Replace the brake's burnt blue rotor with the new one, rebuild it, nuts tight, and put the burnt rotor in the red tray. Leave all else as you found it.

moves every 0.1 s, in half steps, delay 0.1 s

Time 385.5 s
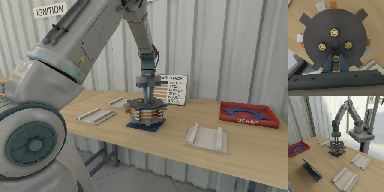C515 R504564443500600501596500526016e485464367

R501500496499622502500
R499500494499620502500
R499500494499620502500
R499500494499622502500
R499500494499622502500
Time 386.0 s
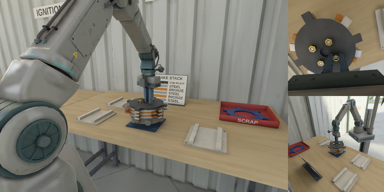C515 R504564443500600501565500424016e477463371

R498500496499620502500
R498500496499620502500
R498500496499620502500
R499500497499622502500
R499500497501622503500
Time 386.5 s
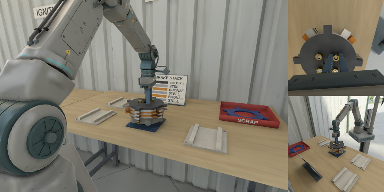C515 R504564443500600500450500414016e467464375

R499500497499612502500
R499500497500570500500
R499498497500526500500
hold
hold
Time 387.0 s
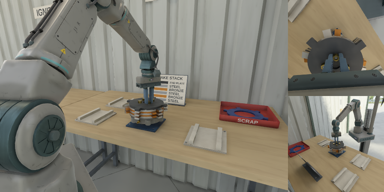C515 R504564443500600500412500452016e463464377

R499500497500450500514
R499500497500400500500
R501498498500378500500
R500500500498378499500
R500500500500378500500
